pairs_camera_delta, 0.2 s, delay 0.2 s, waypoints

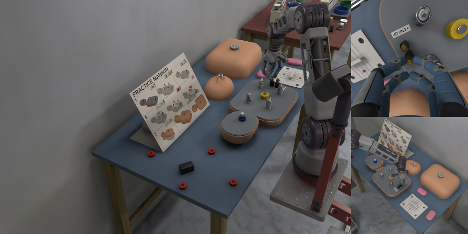R 490 -216 1929, 4 79 62, -83 37 -42, 12, tips 19 -13 147, 18 15 147, -18 6 144, -18 -9 144. Base. Camera 1108, -5 -80 -60

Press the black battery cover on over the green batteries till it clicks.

position x=-23 y=-29 z=-59 rotation rx=+0.1 ry=+0.0 rz=+0.0 grip=+17 thumb thumb_x=+0 thumb_y=-11 thumb_z=+0 index index_x=+0 index_y=+10 index_z=+0 middle middle_x=+0 middle_y=+15 middle_z=+2 ring ring_x=+0 ring_y=-13 ring_z=+2 | base forward=+0 left=-1 turn_left=+0.0
